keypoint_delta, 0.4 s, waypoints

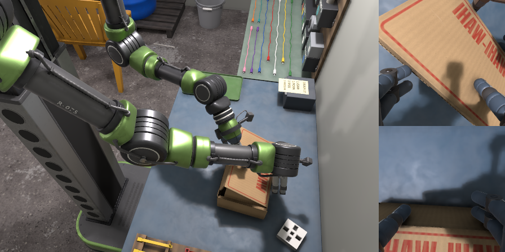R 254 843 439, 14 99 -1, -17 1 -98, 82, tips 0 -52 146, 12 48 147, -12 48 147. L 120 788 500, 25 96 -10, 37 -19 -91, 84, tips 0 53 146, 12 -49 146, -12 -48 146. Base. Camera 1684, -3 79 61, 100 4 0

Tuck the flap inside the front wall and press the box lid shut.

R498499500500500495503499503t500501500i500500500m500500500 L500501496489509529508493490t500479501i500507500m500501500 B500500501
